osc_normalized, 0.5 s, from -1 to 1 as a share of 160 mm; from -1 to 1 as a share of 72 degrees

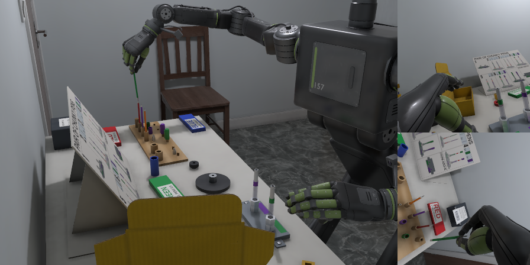R 375 -643 232, 11 -34 -93, 95 30 0, 0, tips 15 38 125, 16 55 126, 7 44 70, -10 40 62, -20 38 57. L 395 199 123, 42 -67 -61, -74 14 -66, 96, tips 15 12 123, 21 -106 124, 4 -106 125, -13 -107 122, -28 -104 102. Base. Camera 967 656 600, -51 -76 -40, -83 56 -1

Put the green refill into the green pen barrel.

[0.018, 0.648, 0.270, 0.004, -0.011, 0.149, 1.00, 0.000, 0.000, 0.000, 0.000, 0.000, 0.000, 0.000, 0.000, 0.000, 0.000, 0.000, 0.000, 0.000, 0.000, 0.000, 0.000, 0.000, 0.000, 0.000, 0.000, 0.000, -1.00, 0.000, 0.000, 0.000, 0.000, 0.000, 0.000, 0.000, 0.000, 0.000, 0.000, 0.000, 0.000, 0.000, 0.000, 0.000, 0.000, 0.000, 0.000]
